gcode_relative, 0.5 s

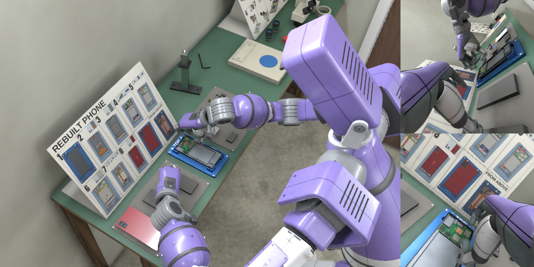R 558 5 36, 2 0 -100, 100 10 2, 18, tips 17 24 106, 17 70 108, 6 44 74, -10 40 66. L 519 194 58, 47 -27 -84, -31 84 -44, 55, tips 15 1 125, 15 -94 126, 6 -44 74, -10 -40 66. Base. Camera 87 708 1159, 32 -52 -79, -85 -53 0

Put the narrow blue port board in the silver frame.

T1 G91 G1 X-5.1 Y-90.3 Z0.8 A0.1 B-0.1 C31.1 S1.7
T1 M100 (thumb) 0.4 3.6 -0.8
T1 M100 (index) 1.5 -8.4 -1.3
T2 G91 G1 X0.6 Y0.0 Z-0.2 A0.0 B0.0 C0.0 S55.3
